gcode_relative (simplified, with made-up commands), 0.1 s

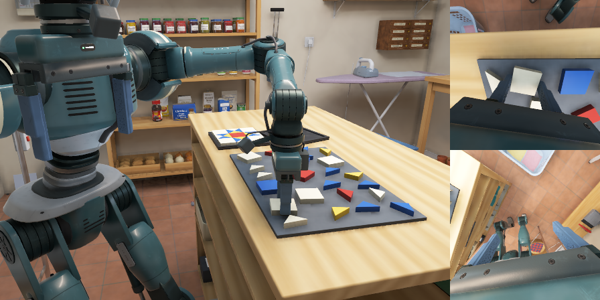R 355 -217 253, 0 0 -100, 0 -100 0, 110. L 473 146 28, 0 0 -100, -49 87 0, 52. Base. Camera 725 -475 376, -51 79 -33, 84 54 -2

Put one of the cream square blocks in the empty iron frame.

T2 G91 G1 X-0.1 Y0.1 Z5.8 A0.0 B0.0 C0.0 S44.7
